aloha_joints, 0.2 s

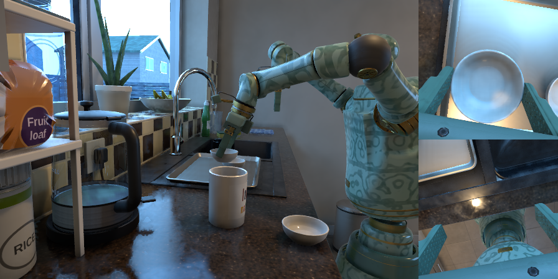R joints 138 10 -99 87 -90 110 -141, 447 3 218, 0 0 -100, 0 -100 0, 110. L joints -36 132 42 96 121 -66 51, 601 329 98, 37 -2 -93, -8 -100 -1, 83. Torso joints 248. Camera 475 1166 267, 20 -97 -16, -98 -21 3
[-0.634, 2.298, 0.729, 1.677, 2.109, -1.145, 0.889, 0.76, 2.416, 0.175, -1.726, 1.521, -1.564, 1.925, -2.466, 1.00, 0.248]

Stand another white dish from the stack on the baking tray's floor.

[-0.765, 2.412, 0.832, 1.514, 2.162, -1.128, 0.755, 0.67, 2.415, 0.176, -1.726, 1.521, -1.564, 1.924, -2.466, 1.00, 0.248]
